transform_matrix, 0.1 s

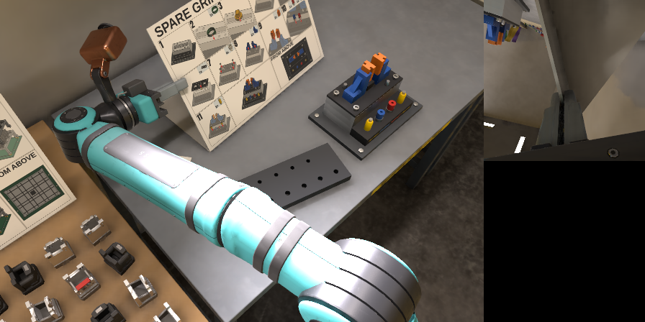R 893 -229 154, -20 -97 -12, 86 -11 -50, 3. Camera 428 200 823, 32 -44 -84, -81 -59 0
matrix: -0.471 0.860 -0.199 0.893 0.204 -0.114 -0.972 -0.229 -0.858 -0.498 -0.122 0.154; gripper: 0.003

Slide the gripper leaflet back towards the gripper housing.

matrix: -0.468 0.861 -0.198 0.895 0.205 -0.113 -0.972 -0.225 -0.860 -0.495 -0.124 0.154; gripper: 0.000
